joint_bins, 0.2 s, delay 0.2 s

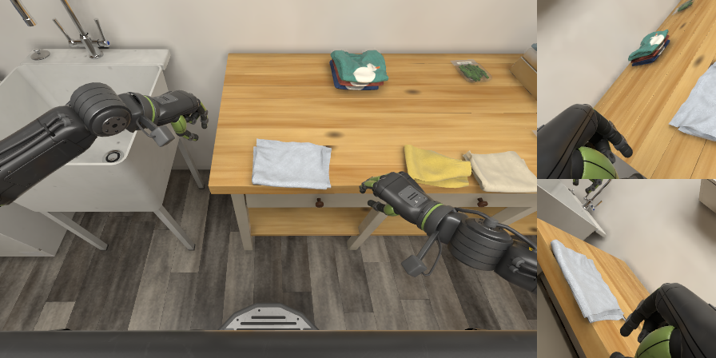R joints -19 74 -18 131 -8 -18 58, 391 -228 917, 46 15 -88, 71 53 46, 9, tips 15 30 124, 15 64 125, 7 43 74, -10 41 66, -22 39 59. L joints 51 55 -55 113 56 -50 19, 527 169 994, 21 -15 -97, -80 54 -26, 10, tips 15 -29 124, 15 -65 125, 7 -44 75, -10 -41 66, -21 -39 59. Torso joints 470. Base. Head 0 56. Camera 100 7 1426, 55 0 -83, 0 -100 0

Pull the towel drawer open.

134 130 118 128 120 128 131 24 128 128 128 128 128 128 128 128 128 128 128 128 128 128 128 128 128 128 128 128 128 128 28 128 128 128 128 128 128 128 128 128 128 128 128 128 128 128 128 128 128 128 128 128
